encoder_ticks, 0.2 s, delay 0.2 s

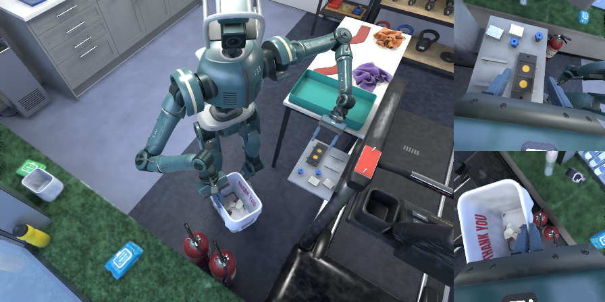R joints 21 48 -16 130 -136 99 35, 437 -271 1024, 47 4 -88, 8 -100 0, 5. L joints 82 91 -106 120 -67 38 -55, 372 286 977, 29 -60 -75, -90 -44 1, 73. Torso joints 476. Base. Camera 807 -414 1990, -50 24 -83, 46 89 -2
2286,2589,1866,3523,505,3172,2443,5,2976,3081,843,3412,1291,2479,1423,73,476,0,0,2048

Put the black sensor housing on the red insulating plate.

2285,2589,1868,3524,507,3171,2443,4,2935,3021,821,3376,1277,2408,1426,70,477,0,0,2048
